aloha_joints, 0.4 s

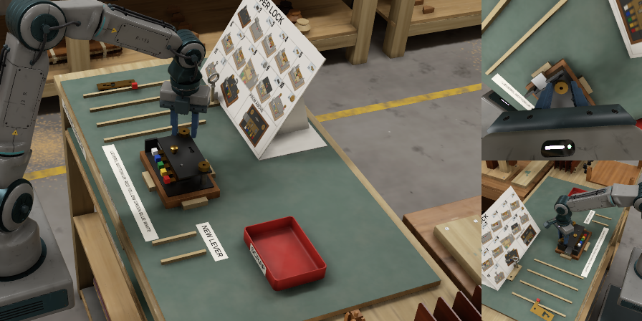R joints -40 19 -34 103 12 62 125, 517 101 980, 0 0 -100, 83 -55 0, 35. Torso joints 438. Base. Camera -87 -1337 2104, 37 70 -61, 90 -43 6
[-0.697, 0.334, -0.592, 1.795, 0.211, 1.075, 2.186, 0.32, 0.438, 0.000, 0.000, 0.000]

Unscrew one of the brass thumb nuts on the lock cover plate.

[-0.764, 0.351, -0.682, 1.795, 0.252, 1.082, 2.636, 0.15, 0.438, 0.000, 0.000, 0.000]
